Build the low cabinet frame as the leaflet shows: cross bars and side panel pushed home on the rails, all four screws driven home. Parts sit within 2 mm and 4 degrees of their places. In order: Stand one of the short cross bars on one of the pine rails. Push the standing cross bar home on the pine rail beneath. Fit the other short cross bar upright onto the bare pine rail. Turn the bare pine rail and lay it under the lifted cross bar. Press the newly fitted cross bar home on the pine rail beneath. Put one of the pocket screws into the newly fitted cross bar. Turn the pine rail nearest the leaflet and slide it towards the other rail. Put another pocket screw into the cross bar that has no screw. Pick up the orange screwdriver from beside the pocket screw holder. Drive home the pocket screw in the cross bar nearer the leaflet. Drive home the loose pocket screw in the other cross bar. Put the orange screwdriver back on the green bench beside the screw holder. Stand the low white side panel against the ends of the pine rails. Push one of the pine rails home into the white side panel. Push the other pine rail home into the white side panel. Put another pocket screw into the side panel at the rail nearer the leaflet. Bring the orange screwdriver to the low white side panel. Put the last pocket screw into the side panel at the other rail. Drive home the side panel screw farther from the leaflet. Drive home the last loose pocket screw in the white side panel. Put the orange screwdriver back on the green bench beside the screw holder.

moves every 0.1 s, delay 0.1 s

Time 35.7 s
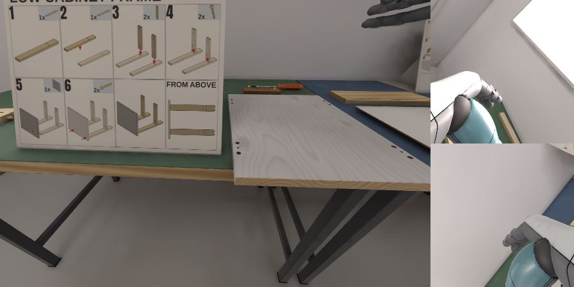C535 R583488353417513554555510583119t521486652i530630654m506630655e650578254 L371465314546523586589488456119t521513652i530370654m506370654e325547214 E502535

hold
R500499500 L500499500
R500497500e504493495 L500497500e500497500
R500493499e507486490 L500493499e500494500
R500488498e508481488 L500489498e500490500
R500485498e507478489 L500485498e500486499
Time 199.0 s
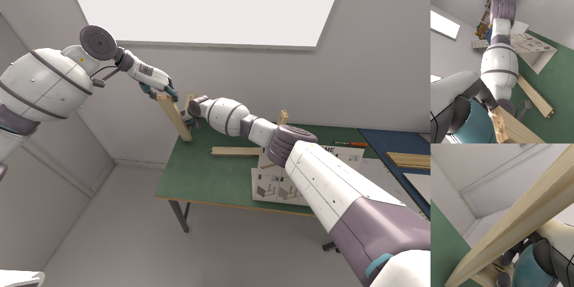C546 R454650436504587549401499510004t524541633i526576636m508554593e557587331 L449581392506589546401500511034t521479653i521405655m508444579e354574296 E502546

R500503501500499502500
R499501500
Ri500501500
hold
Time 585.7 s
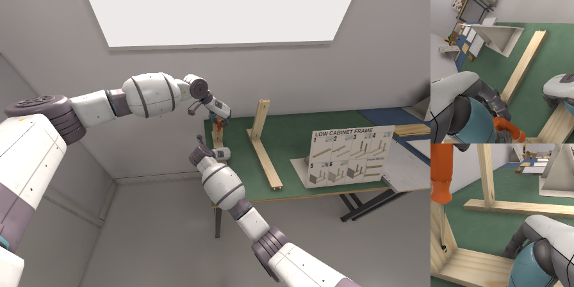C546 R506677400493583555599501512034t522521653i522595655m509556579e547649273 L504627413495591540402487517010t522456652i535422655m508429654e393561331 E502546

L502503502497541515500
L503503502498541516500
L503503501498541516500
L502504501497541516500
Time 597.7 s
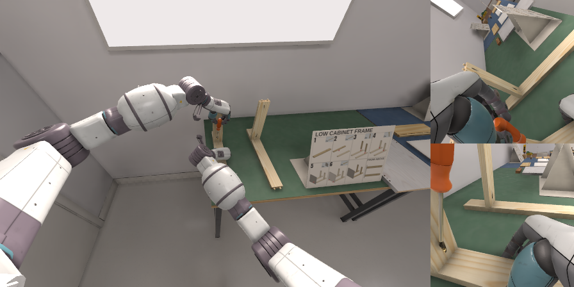C546 R506677400493583555599501512034t522521653i522594655m509556579e547649273 L504623410495593537402503480011t523457652i535422655m509429653e387579323 E502546

L501501505
L500503503
hold
hold
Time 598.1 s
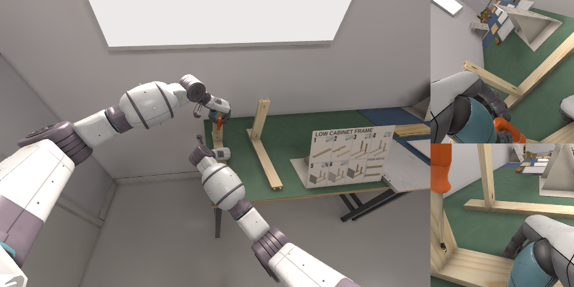C546 R506677400493583555599501512034t522521653i522594655m509556579e547649273 L504623411495594534402502480011t523457652i535422655m509429653e389579324 E502546

L499500499501500498500
L499502498502501497500
L499504500501501497500
L499504503
hold
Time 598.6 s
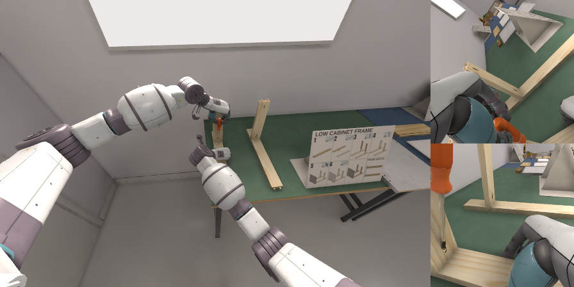C546 R506677400493583555599501512034t522521653i522594655m509556579e547649273 L504624411498594535402506481011t523457652i535422655m509429653e388580322 E502546

hold
hold
hold
hold
L501501500
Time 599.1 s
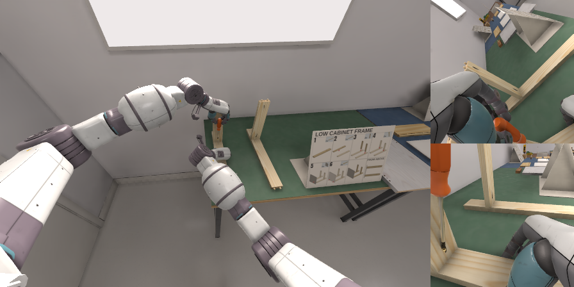C546 R506677400493583555599501512034t522521653i522594655m509556579e547649273 L504624412499594535402506481011t523457652i535422655m509429653e388581322 E502546

L501502501
L500504501501500500500
L499505502
L499506501
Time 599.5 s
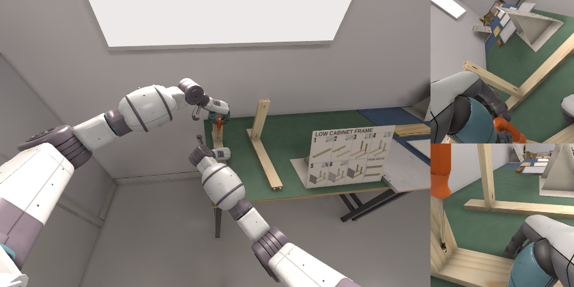C546 R506677400493583555599501512034t522520653i522594655m509556579e547649273 L504625412499593536402506481011t523457652i535422655m509429653e388581322 E502546

L500505502500501500500t499476491i496519493
L500505502500505501500
L500504502499510503500
L500504502499516506500
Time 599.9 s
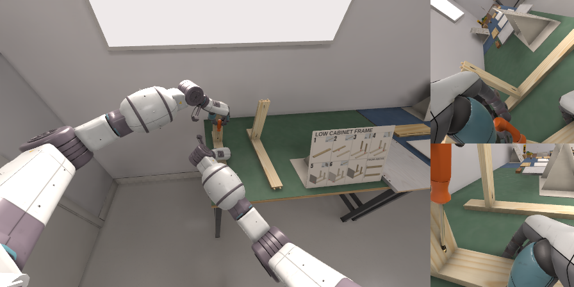C546 R506677400493583555599501512034t522520653i522594655m509556579e547649273 L504627413500593536401505485011t523457652i535422655m509429653e389582323 E502546

L501505502499523509500
L501504503498531512500
L501504503498537513500
L501504503497539514500
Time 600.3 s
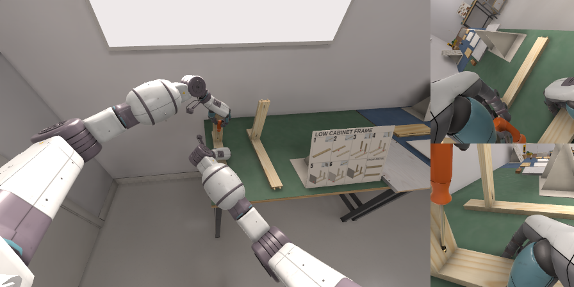C546 R506677400493583555599501512034t522521653i522594655m509556579e547649274 L504627413500594535402493520011t524457652i535422655m509430653e395579327 E502546

L502504502497540515500
L502504502497540516500
L502504502498540516500
L502504502498540515500
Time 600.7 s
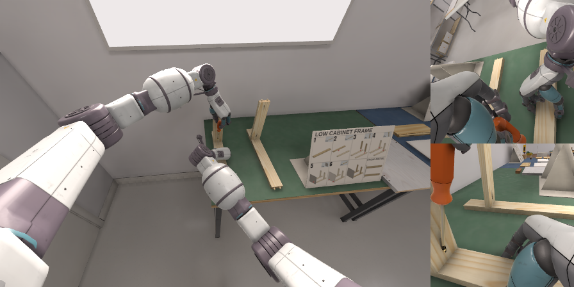C546 R506677400493583555599501512034t522521653i522594655m509556579e547649273 L505627413501595532430477568011t524457652i535422655m509430653e411572336 E502546

Rt501529494i504471493 L502505502498541515500
L501505501498541516500
L501505501498540516500
L501505501498540516500
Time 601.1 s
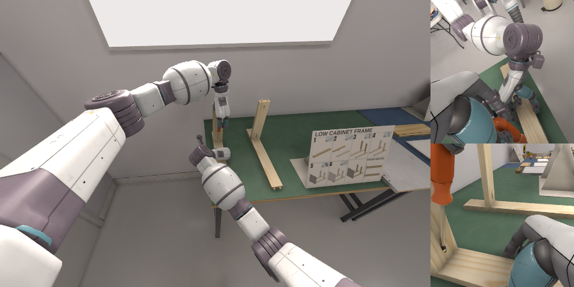C546 R506677400493583555599501512034t522521653i523594655m509556579e547649274 L506627413500595531482470594011t524457652i535422655m509430653e429564342 E502546

L502505500498540516500
L501505500498540516500e533476504
L500506500498540516500t497477491i496520493m500508497e527476503
L499505501498541516500e520480502
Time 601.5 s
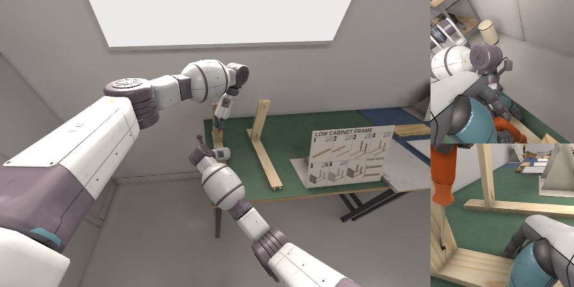C546 R506677400493583555599501512034t522520653i523594655m509556579e546649274 L506628412497596529539474588011t524457652i535422655m509430653e443557344 E502546

L500506499498541515500e515478502
L499506500498541515500e510475502
L498505501498540515500e505477501
L498506500498540515500e500482500
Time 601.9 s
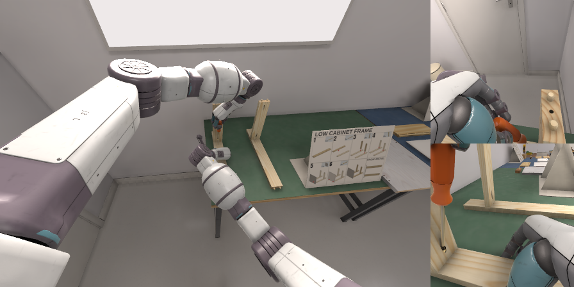C546 R506677400493583555599501512034t522520653i523594655m509556579e546649274 L506628412494595529584489553011t524457652i535422655m509430653e449546345 E502546

L498506500498541515500
L498506500498541514500
L497506500498541514500e486484500
L497506500498541514500e482485500
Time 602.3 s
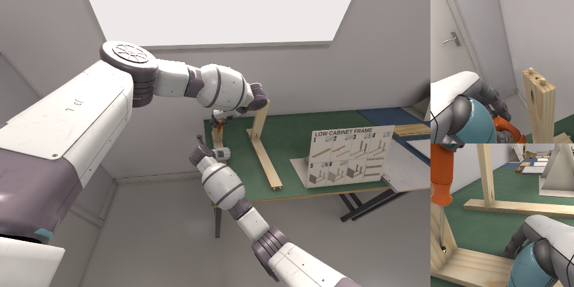C546 R506678400493583555599501512034t522520653i523594655m509556579e546649274 L506628411492595531600508501011t524457652i534422655m509430653e447538345 E502546

L497506500498541514500
L497506501498541514500e474489498
L497505501498541514500e466497497
L497505501498541514500e465494496
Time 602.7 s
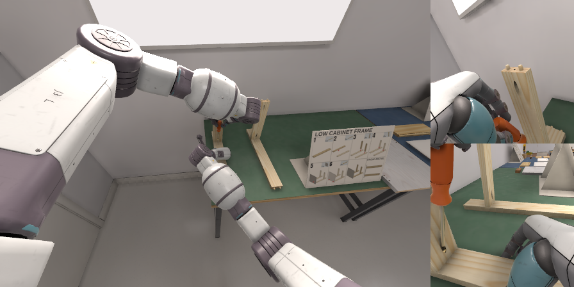C546 R506677400493583555599501512034t522520653i523594655m509556579e546649274 L505628411491594533581526448011t524457652i534422655m508430653e439531344 E502546

L496505501498541514500
L497505501498541513500
L497505501498541513500
L497505502498541513500
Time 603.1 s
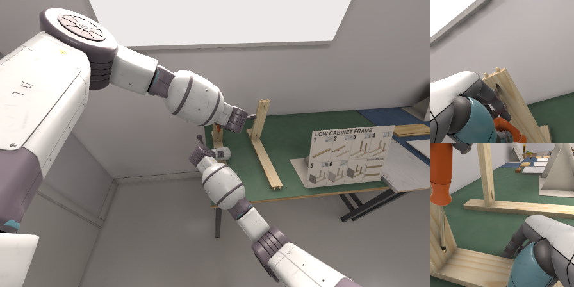C546 R506677400493583555599501512034t522520653i523594655m509556579e546649274 L504628411492593536536536414011t524457652i534422655m508430653e427525342 E502546

L497505502497541514500e464486490
L497505502497541514500t496477491e450506488
L496504502498539512500e442522487
L496504503499526507500e458521490
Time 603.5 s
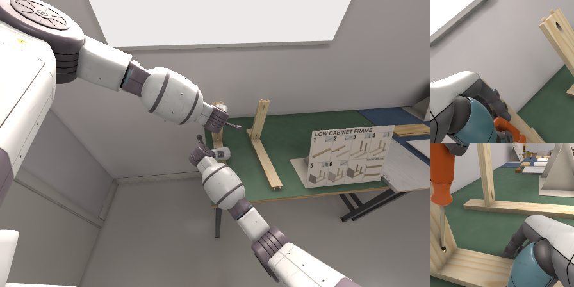C546 R505677400493583555599501512034t522520653i523594655m509556579e546649274 L504628412493593537478535409011t524457652i534422655m508430653e414520339 E502546

L497504502499512502500e480512495
hold
hold
hold
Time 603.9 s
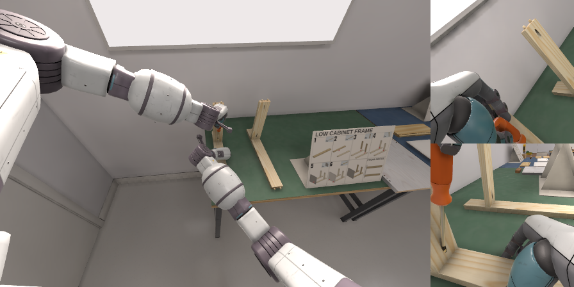C546 R506677400493583555599501512034t522520653i522594655m509556579e546649273 L503628412495593538462533414011t524457652i534422655m508430653e403524336 E502546

L499504500500486495500
L499503500501473490500
L501502498501470490500
L501498499501476492500
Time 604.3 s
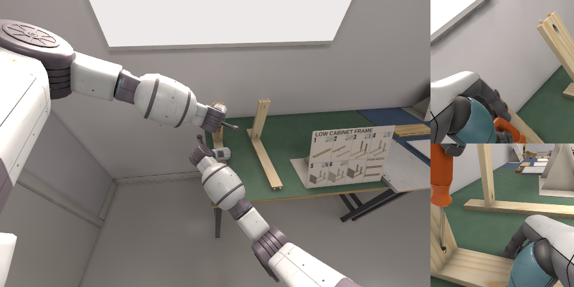C546 R506677400493583555599501512034t522520653i522594655m509556579e547649273 L503628411495593537486536408011t523458652i535422655m508430653e405528337 E502546

L501494497501484495500
L500489495501489497500
L498485489501486494500
L495485485501477488500
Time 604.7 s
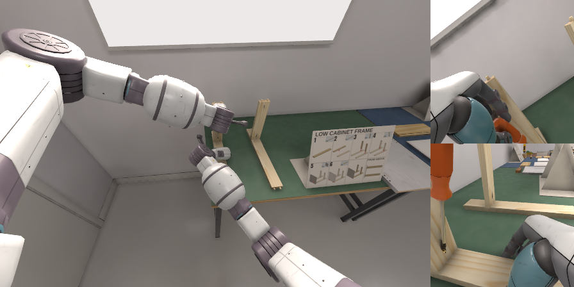C546 R506677400493583555599501512034t522520653i522594655m509556579e547649273 L503625410494593537509537408011t523458652i535423655m508430653e409532338 E502546

L492490484500464481500e508517504
L491495487499453476500
L490499493497447474500
L489502497496446474500e518528505
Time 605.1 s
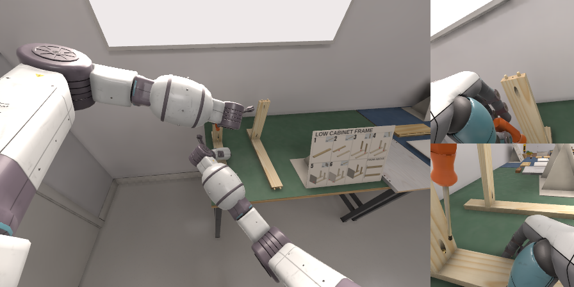C546 R506677400493583555599501512034t521520653i522594655m509556579e547649273 L501620404502593536563527427011t522458652i535423655m508430653e411537339 E502546

L489503499494445474500e518515504
L490501500493446474500e518494504
L491501500491446475500e513489503
L492500501490446476500e507491502
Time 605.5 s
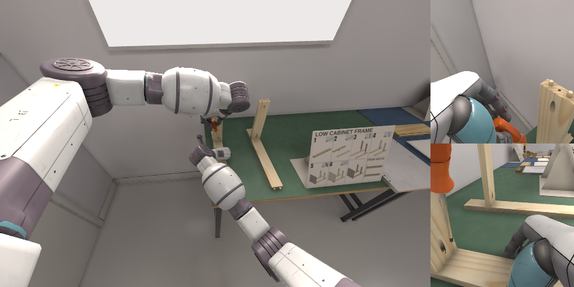C546 R506677400493583555599501512034t521521653i522594655m509556579e547649273 L497621404512594533599491490011t522458652i535423655m508430653e416544341 E502546

L494501501489447476500e499507500
L495499502489447476500e492518498
L495499503488447477500
L496500503488447478500
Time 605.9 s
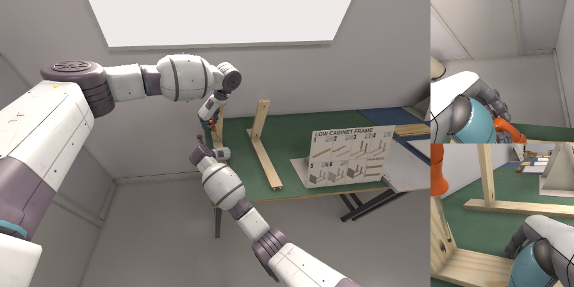C546 R506677400493583555599501512034t521521653i523594655m509556579e547649273 L495621404519593532572465560011t522458652i535423655m508429653e416545341 E502546

L498500503488448479500
L500499502488448480500
Rt503529494i503471493 L502498502489447481500
L503499502490447482500e468529484
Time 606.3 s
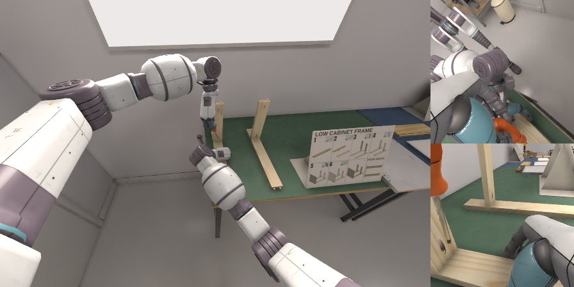C546 R506677400492583555599501512034t521521653i523594655m509556579e547649273 L495621405521592532502467594011t522458652i535423655m508429653e410555338 E502546

L504499502491447483500
L505499502491447483500
L507497502492447484500
L509497501494449486500
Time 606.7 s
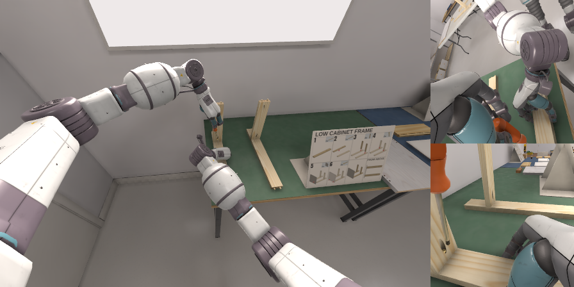C546 R506677400493583555599501512034t521520653i521594655m509556579e547649273 L497621406515593535432485572011t522458652i535423655m508429653e397565332 E502546

L510498500496454488500
L510499499498459489500
L509499499498462490500
L511500502499464492500
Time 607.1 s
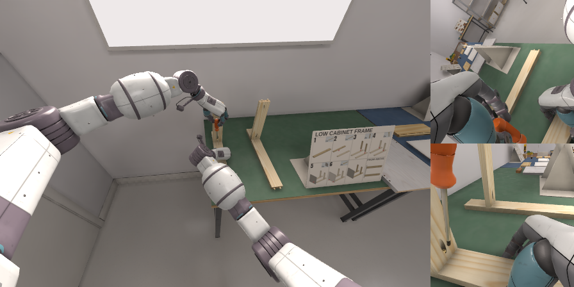C546 R506677400493583555599501512034t521520653i521594655m509556579e547649273 L501620406506593536402499518011t522458652i535423655m508429653e386567325 E502546

L512503505500468495500e500511497
L509507509501480497500e506518499
L504511511
L499507510
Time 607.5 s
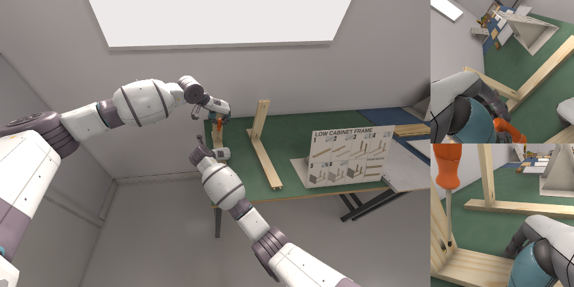C546 R505677400493583555599501512034t521520653i521594655m509556579e547649273 L504622408498593535402505482011t522458652i535423655m508429653e385570324 E502546

hold
L500500500501500500500
hold
hold
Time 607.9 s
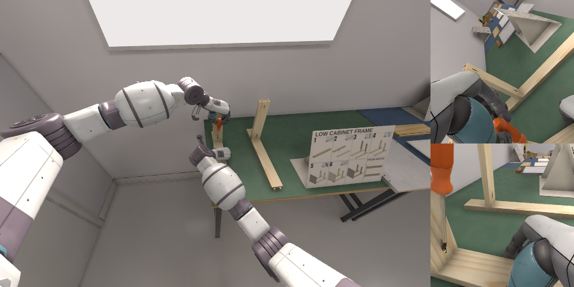C546 R506677400493583555599501512034t521520653i521594655m509556579e547649273 L504624410498593537402505481011t522458652i535423655m508429653e386572324 E502546

L499504502501499499500
L499507505501499498500t499477491i496520492m500509495
L499509505
L500506504501500499500
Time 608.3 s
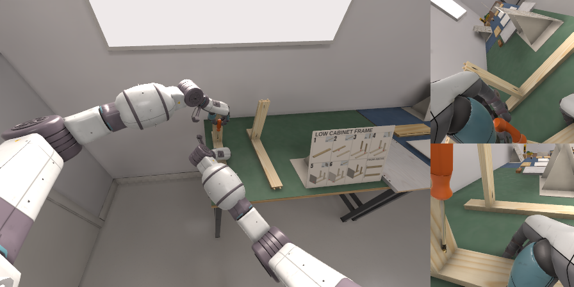C546 R506677400493583555599501512034t521520653i521594655m509556579e547649273 L504626411499593537402507481011t522458652i535423655m508429653e385573324 E502546

L500505502
L499505502
L500505502500505502500
L500505502500510504500
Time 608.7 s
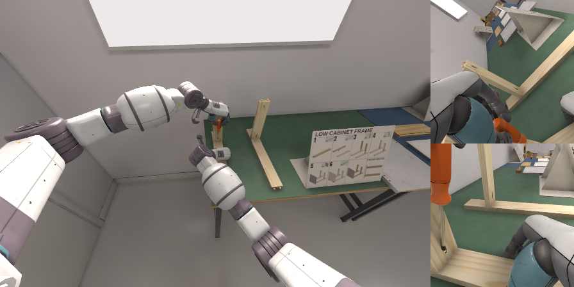C546 R506677400493583555599501512034t521520653i521594655m509556579e547649273 L503627412500593538402507481011t522458652i535423654m508430653e386575323 E502546

L500505502499517506500
L499504502498523508500
L500504503498531511500
L502503503498536513500t501476492m500509496
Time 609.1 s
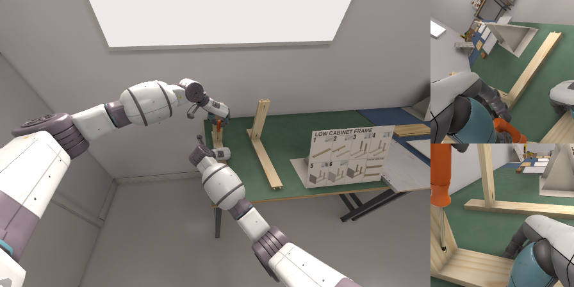C546 R506677400493583555599501512034t522520653i521594655m509556579e547649274 L504628413501593537400498507011t522458652i535423654m508429653e389573326 E502546

L502504503497539515500
L502504502497540515500
L502504502497541515500
L502504502497541515500
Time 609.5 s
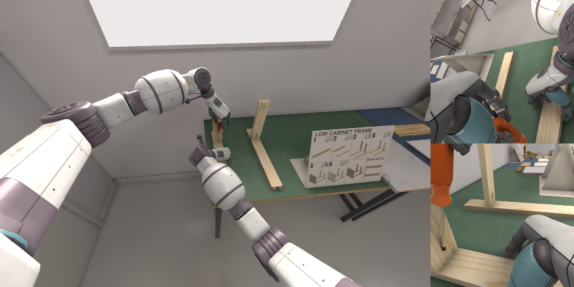C546 R506677400493583555599501512034t522520653i521594655m509556579e547649274 L504628413503594534420482557011t524458652i535423654m509430653e403569334 E502546

L502505502497541516500
L502505501498540516500
L502505501498540516500
L502505501498540516500
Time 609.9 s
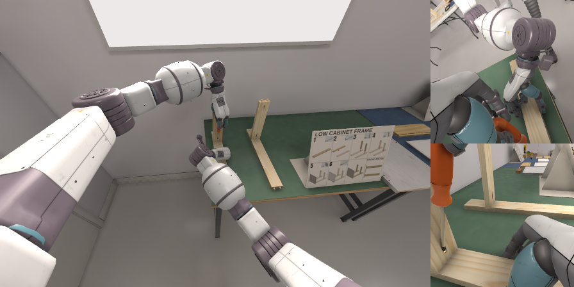C546 R506677400493583555599501512034t522520653i522594655m509556579e547649274 L505628413502595531467472590011t524458652i535423654m509430653e423562341 E502546

L502505501497541516500
L501505501497541516500
L501506500498541516500t497477492m500507497
L500506500498540516500
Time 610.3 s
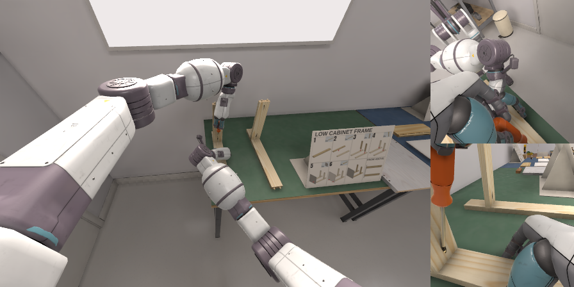C546 R506677400493583555599501512034t522520653i522594655m509556579e547649274 L505628413499596528525473593011t524458652i535423654m509430653e440556344 E502546

L500506500498540516500
L500506500498541516500e519478502
L500506500498541515500e513474501
L499506500498541515500e508477501
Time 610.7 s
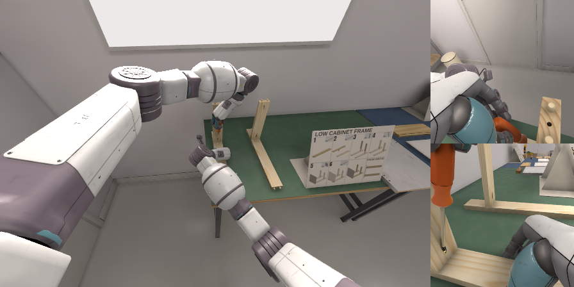C546 R506677400493583555599501512034t522520653i522594655m509556579e547649274 L506628412495596528575485565011t524458652i535423654m509430653e448550344 E502546

L498506500498540515500
L498506499498540515500
L498506500498541515500
L498506500498541515500
